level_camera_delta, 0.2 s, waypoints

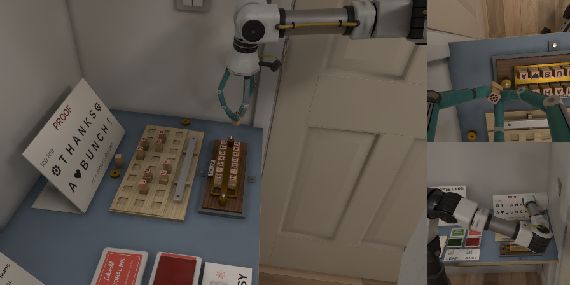R 88 576 811, -2 100 3, -67 1 -74, 9, tips 0 -19 200, 5 5 199, -6 4 200. Base. Camera 691, 3 64 77, 100 -5 0

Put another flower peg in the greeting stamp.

R481498429504537506491t500512497i494492497m504493498 B500500500
